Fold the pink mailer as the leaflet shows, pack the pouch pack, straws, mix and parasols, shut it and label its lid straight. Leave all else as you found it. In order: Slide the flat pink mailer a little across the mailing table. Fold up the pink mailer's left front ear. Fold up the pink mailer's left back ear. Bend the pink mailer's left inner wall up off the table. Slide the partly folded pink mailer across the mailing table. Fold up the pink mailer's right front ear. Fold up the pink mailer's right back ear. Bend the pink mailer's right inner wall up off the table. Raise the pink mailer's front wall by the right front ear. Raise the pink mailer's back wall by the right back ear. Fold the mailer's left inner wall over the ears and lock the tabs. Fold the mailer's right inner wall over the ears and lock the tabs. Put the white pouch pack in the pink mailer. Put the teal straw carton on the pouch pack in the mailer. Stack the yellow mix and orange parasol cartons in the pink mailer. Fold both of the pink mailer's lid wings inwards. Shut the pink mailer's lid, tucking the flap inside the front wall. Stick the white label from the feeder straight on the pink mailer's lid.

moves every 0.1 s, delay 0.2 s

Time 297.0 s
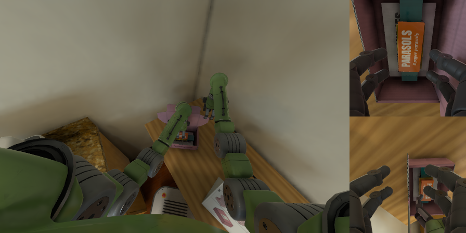C554 R554654368499600498489498401050t519467647i518533646m482533646r482467646e553609294 L510681351500600500513500599060t519539646i518462646m482462646r482538646e473631284

L455463508
L451466510
L450468511499500501500
L451469511
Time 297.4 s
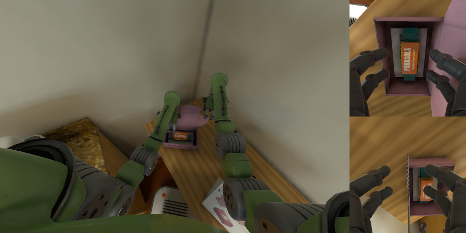C554 R555653368499600498489498401050t519467647i518533646m482533646r482467646e553609294 L492664354500600499513500599060t519539646i518462646m482462646r482538646e467626285

L454471513
L468476523
L484484534
L501496543
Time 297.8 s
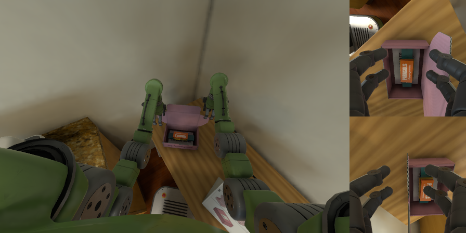C554 R555653368499600498489498401050t519467647i518533646m482533646r482467646e554609294 L474653361500600499513501599060t519539646i518462646m482462646r482538646e462617291

L511507544
L511506528
L505501508
hold
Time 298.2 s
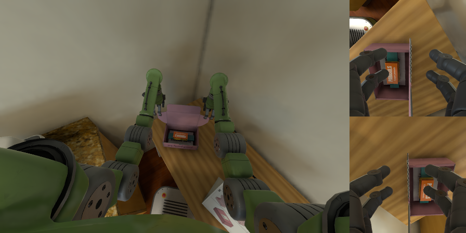C554 R555654368500600498489498401050t519467647i518533646m482533646r482467646e553609293 L475653377499600497513503599061t519539646i518462646m482462646r482538646e463614305

hold
Le499477497
hold
R501500500 L502500501
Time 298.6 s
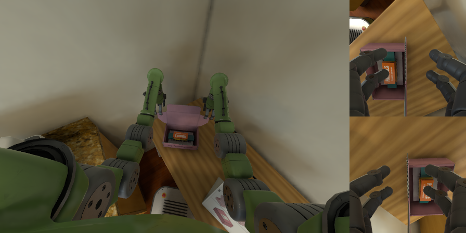C554 R555653368500600498489498401050t519467647i518533646m482533646r482467646e553609294 L475653378499600499513501599061t519539646i518462646m482462646r482538646e464614306

R502500500 L502501500
hold
hold
Le500476497
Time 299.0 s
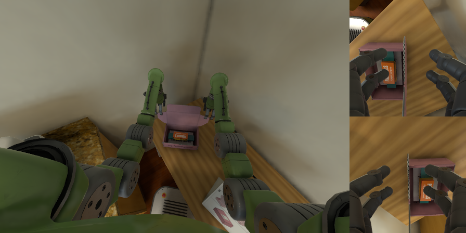C554 R555654368499600498489498401050t519467647i518533646m482533646r482467646e553609293 L476654377499600498513502599061t519539646i518462646m482462646r482538646e464615305

hold
R499502498t500505500i500495500m500495500r500505500 L499501498t500495500i500505500m500505500r500495500
R499507498 L499506497499499500500
R500510498t500505500i500495500 L499510496499498500500r500495500
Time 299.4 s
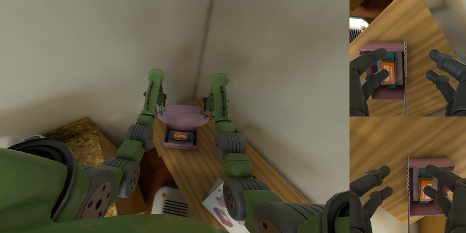C554 R555654368499600498489498401048t519468647i518532646m482532646r482468646e553609294 L475654378499600499513501599059t519538646i518463646m482462646r482538646e464615305

R501511498t500505500i500495500m500495500r500505500 L499510497t500496500i500505500m500505500r500495500
R500511498t500505500i500495500m500496500r500504500 L499510498t500496500i500505500m500505500r500495500e499504499
R500510498t500505500i500495500m500496500r500504500 L500511498t500496500r500495500e499503498
R500510498t500505500i500495500m500496500r500504500 L500511498t500496500i500505500m500505500r500495500
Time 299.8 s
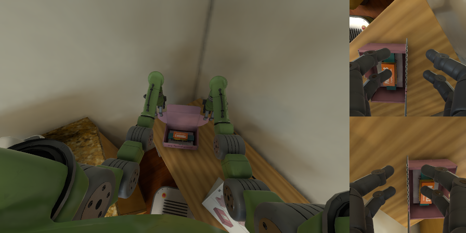C554 R555659368499600498489498401035t519475647i518526646m482526646r482474646e553612293 L475659377499600498511502599047t519532646i518469646m482468646r482532646e463617304

R500510498t500505500i500495500m500496500r500504500 L500510498t500496500i500505500m500505500r500495500
R500511498t500505500i500495500m500496500r500504500 L500510498t500496500r500495500
R500511499t500505500i500495500m500496500r500504500 L500511498t500496500i500505500m500505500r500495500
R500508499t500505500i500495500m500496500r500504500 L500508498t500496500i500504500m500504500r500495500
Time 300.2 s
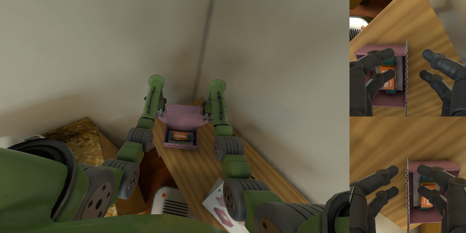C554 R555664368500600498489498401023t519481647i518520646m482522646r482478646e553614292 L475663377500600498511502599037t519527646i518474646m482474646r482526646e463619303

Rt500505500i500495500m500496500r500504500 Lt500496500i500504500m500504500r500495500
Rt500505500i500495500m500496500r500504500 Lt500496500i500504500m500504500r500495500
Rt500505500i500495500m500496500r500504500 Lt500496500i500504500m500504500r500495500
Rt500505500i500495500m500496500r500504500 Lt500496500i500504500m500504500r500495500
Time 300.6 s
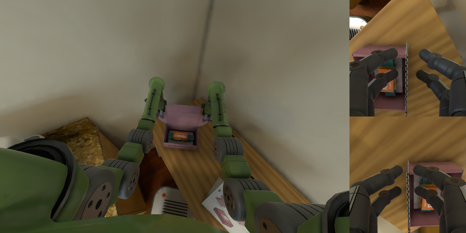C554 R555666368500600498489498401011t519487647i518515647m482518646r482483646e553615292 L475666376499600498511502599028t519522646i518478646m482478646r482520646e463620303

Rt500505500i500495500m500496500r500504500 L500500499t500496500i500504500m500504500r500495500
Rt500505500i500495500m500496500r500504500 Lt500496500i500504500m500504500r500495500
Rt500504500i500495500m500496500r500504500 Lt500496500i500504500m500504500r500495500
Rt500500499i500500499m500496500r500504500 Lt500496500i500504500m500504500r500495500
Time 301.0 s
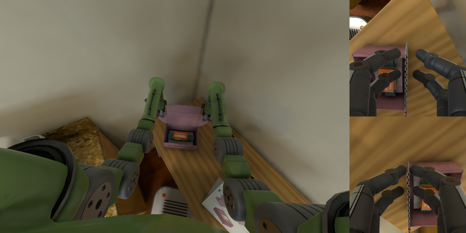C554 R555666368500600498489498401001t519493647i518509647m482513646r482488646e553615292 L475666376499600498511502599017t519517646i518484646m482483646r482514646e463620303

R500500498t500499499i500500499m500496500r500504500 Lt500496500i500504500m500504500r500495500
R500500497500502499500m500496500r500504500 L500499497501497500500t500496500i500504500m500504500r500495500
R499499496500507499500m500495500r500505500 L500499496501493500500t500496500i500505500m500504500r500495500
R499499493500513500500m500501500r500505500 L500499493500487500500t500496500i500505500m500505500r500495500
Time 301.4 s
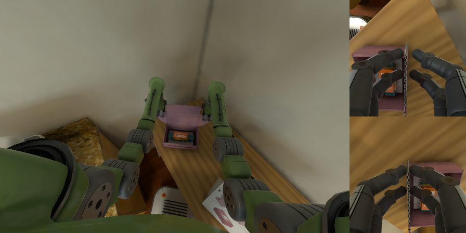C554 R555666367500600498488498401002t519492647i518510646m482509647r482491646e553616292 L475666376499600498510502600009t519512646i518487646m482487646r482509647e463620303

R498499491500519500500t500506498i500492497m500492497r500507497 L500498491500481500500t500496501i500505500m500505500r500496500
R497499489500524500500t500512494i500484492m500483491r500514492 L501499489500476500500t500499501i500505500m500500501
R495499489500527499500t500517491i500479488m500475486r500519488 L502499488500473500500t500499500i500501500m500503499r500498499
R493499489500530499500i500481490r500518489 L504499487500471501500t500493496i500508496m500512495r500490495
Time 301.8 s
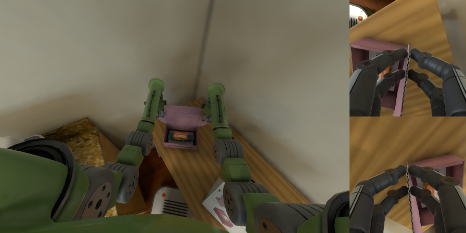C554 R554666364500600498462498408000t519492647i518507645m482509647r482495646e553616289 L475666373500600498483501599001t519510647i518493647m482489648r482506647e463621299

R491498489500532500500i500482491m500477487r500517490 L506499487500469501500t500486493i500516491m500520490r500482490
R490498490500532500500t500515492m500478488 L508499488500467500500t500482491i500520489m500525487r500478488
R489498491500532500500r500519490 L509499488500467500500
R488499493500533500500 L510499489500468500500i500518490m500522488
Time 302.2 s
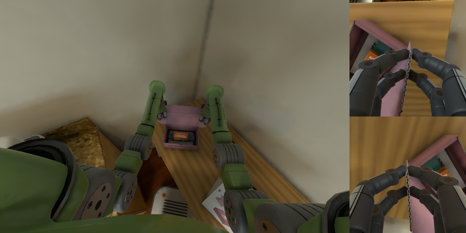C554 R551666360500600498424499434000t519493646i518506645m482507646r482494645e552616285 L477666368499600498441501580000t519509647i518496645m482491647r482505646e463620295

R487499494500533500500 L511499491500468500500
R487499495500532499500 L513499493500468500500r500478488
R486498497500531499500 L513499494500469500500
R487499498501527500500 L512499494500473500500
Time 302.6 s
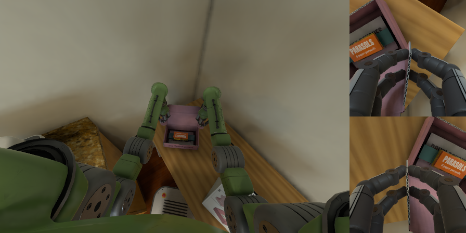C554 R546666358501600498402500478000t519493646i518506645m482507646r482494646e550614282 L481666365500600498410500543000t519509646i518495645m482492646r482505646e464618292

R489499498502522500500e497501496 L510499495501477500500
R492500496504516500500e497507490 L508500494504483499500
R494502492507510500500 L505502491507491498500
R495504488511504500500 L502504487510496498500
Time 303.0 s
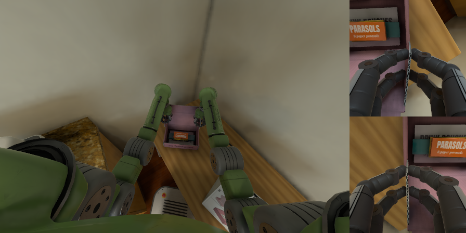C554 R542666357501600500401501512000t519493646i518506645m482507645r482493646e548614280 L485666363500600501400500509000t519509646i518495645m482492646r482505646e465618289

R496506485514501499500 L501506484514499498500
R496508482516500498500 L500509482517500498500
R497510482518499498500m500481490r500521489 L499511481518501498500
R497512483519499498500 L499513482518501498500
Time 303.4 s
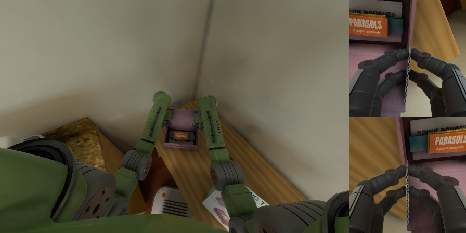C554 R541669351503597522402499517000t519493646i518506645m482506645r482493646e549623265 L485669357502597523400501505000t519509646i518495645m482492646r482505646e462626274

R497513484519499498500 L499515483519501498500
R497514485519499497500 L499516484519501498500
R497514486518499497500 L499516486518501498500
R497514488517499498500 L499516488517501498500
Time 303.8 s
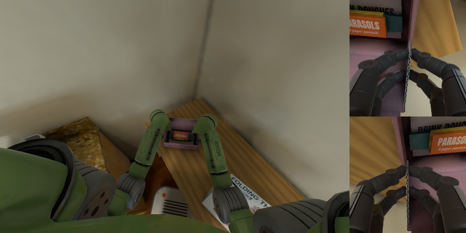C554 R541674346506589545401498517000t519493646i518506645m482506646r482493646e551632244 L484674352504589545400502505000t519508646i518495645m482492646r482505646e456635254

R498515489517499498500 L499517489517501498500
R498514491516499497500 L499516491515501498500
R498511493513499497500 L499513493512501499500
R498507496509498499500 L500509495509501500500
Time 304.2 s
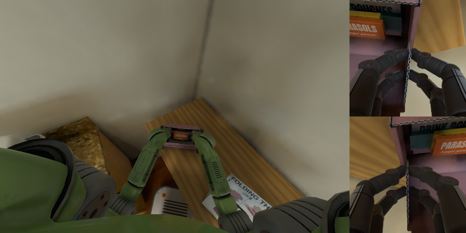C554 R540680342508576564401497516000t519493646i518506645m482507646r482493646e554636228 L484679349507576565400504506000t519508646i518495645m482492646r482505646e449638238

hold
hold
R499499500501500499500
hold
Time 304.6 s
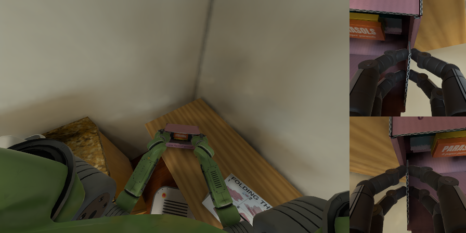C554 R540682341508571570401496515000t519493646i518506645m482506646r482493646e556637223 L484681348507571570400504506000t519508646i518495645m482492646r482505646e447638234

L500501499
Lt499484491i500518491
Lt500492496i500509496m500511495r500488494
Lt500501500i500501500m500501500r500499500
Li500499500m500499500r500501500
Lt500501500i500499500m500498500r500501500
Lt500501500i500498500m500498500r500501500
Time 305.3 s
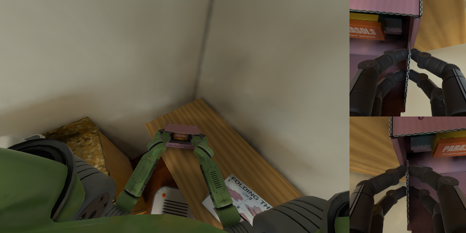C554 R540682341508571570401496515000t519493646i518506645m482507646r482493646e556637223 L484681347507571570400504507000t519510647i518494646m482491647r482507647e447638234

Lt500502500i500497500m500497500r500502500
Ri500482491r500522488 Lt500509500i500490500m500492500r500512499
Lt500516500i500485501m500487500r500519499
Lt500513500i500486501r500516499
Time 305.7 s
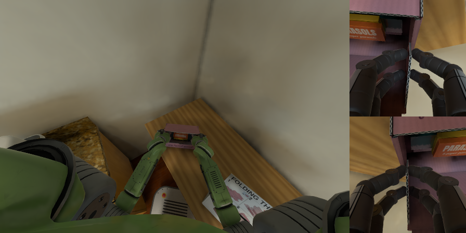C554 R540682341508571570401497515000t519493646i518506645m482507646r482494646e556637223 L484682347507571570400504507007t519514647i518490646m482487647r482511647e447638233

Lt500505500r500508500
Lr500501500
L500500500
hold
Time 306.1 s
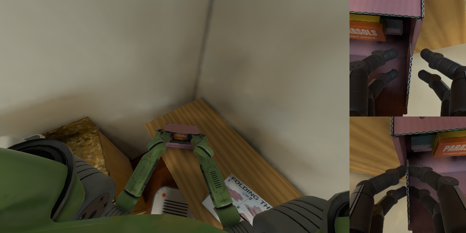C554 R540682341508571570401497515000t519493646i518506645m482507646r482494646e556637223 L484682347508571570400503507032t519524647i518477647m482476647r482524646e447638233

Rm500479489r500521488
L499494493500501500500
L498484481499502502500
L497478472499500500500
L498477469499495495500
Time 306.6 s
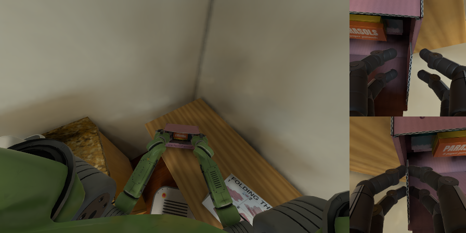C554 R540682341508571570401497515000t519493646i518506645m482507646r482494646e556637223 L484679344508571570400502509032t519524647i518476647m482476647r482524646e445637231

L500477471498489489500
L501479473498484484500
L503480478498481482500
L505482483497480481500
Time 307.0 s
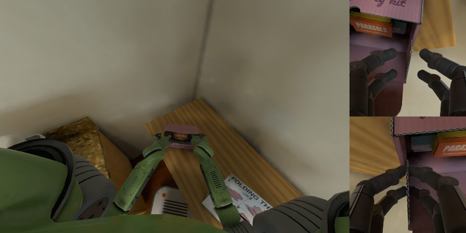C554 R540682341508571570401497515000t519493646i518506645m482507646r482494646e556637224 L484669332508572569402517494032t519524647i518476647m482476647r482524646e437631224

L507484489497480481500
L508485494498480481500
L508485495498480481500
Ri500483492m500479488 L509484495498481481500
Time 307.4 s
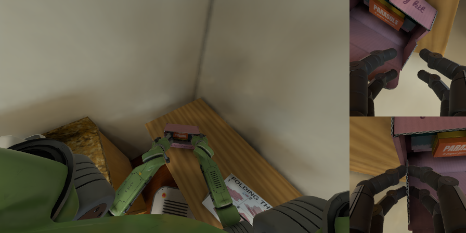C554 R540682341508571570401497515000t519493646i518506645m482507646r482494646e556637223 L486662326508572569416543465032t519524647i518476647m482476647r482524646e433629225

L509485496498481481500
L509486498498480481500
L510487502498480481500
L511488507499481481500
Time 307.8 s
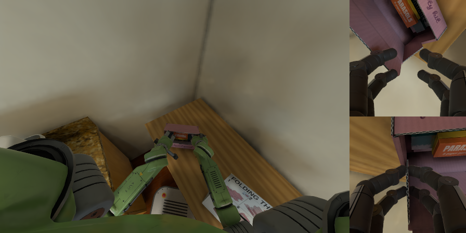C554 R540682341508571570401497515000t519493646i518506645m482507646r482494646e556637223 L490655325508571569445561443032t519524647i518476647m482476647r482524646e432629229

L512490510499481481500
L513490512499481481500
L511495513500485485500
L506504513501493492500
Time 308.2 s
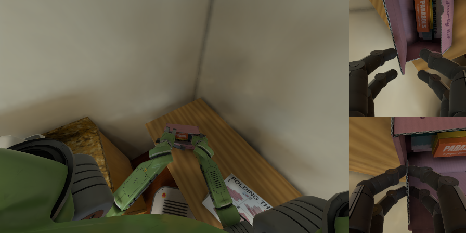C554 R540682341508571570401497515000t519493646i518506645m482507646r482494646e556637223 L495651329508570571483571431032t519524647i518476647m482476647r482524646e437631234

L502511512
L501513512500500500500
L501509509
L500504504
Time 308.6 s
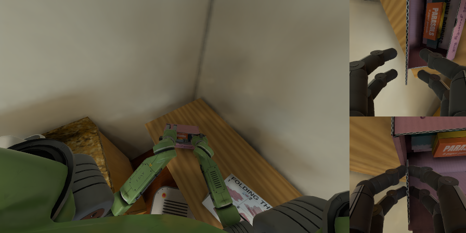C554 R540682341508571570401497515000t519493646i518506645m482507646r482494646e556637223 L497654335508569572493572431032t519524647i518476647m482476647r482524646e441633237

hold
hold
L500500499
Rt500507497i500491497m500489495r500511495 L500501500t500495500i500505500m500505500r500496500
Rt500501500i500499500m500499500r500501500 L500502502
